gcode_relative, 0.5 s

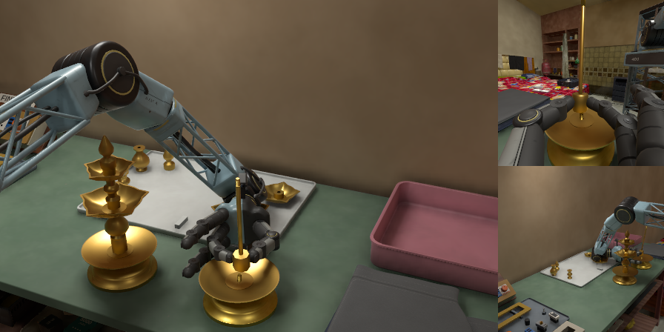R 634 19 92, -64 -76 10, -77 64 -2, 19, tips 0 -23 175, 30 95 176, 0 19 177, -30 97 176. Base. Camera 47 -746 780, 55 69 -46, 78 -63 -2

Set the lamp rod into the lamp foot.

G91 G1 X3.2 Y0.9 Z9.2 A0.3 B-0.6 C0.0 S4.0
